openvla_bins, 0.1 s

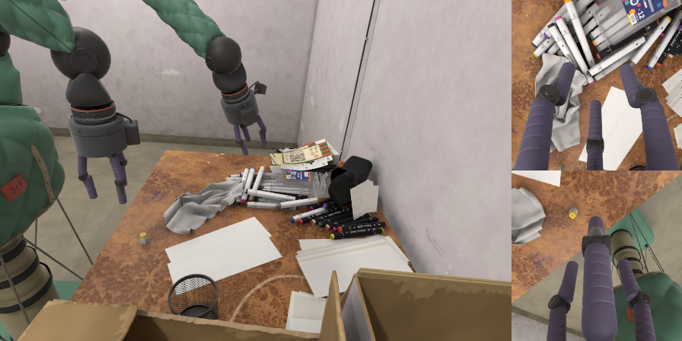R -275 38 552, -7 85 51, -17 50 -85, 56. L -9 -73 773, 24 69 68, 97 -11 -23, 52. Camera 1274, 6 -85 -52

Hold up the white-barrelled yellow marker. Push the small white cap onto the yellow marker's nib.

128 133 136 128 130 129 131 132 137 128 140 154 144 112
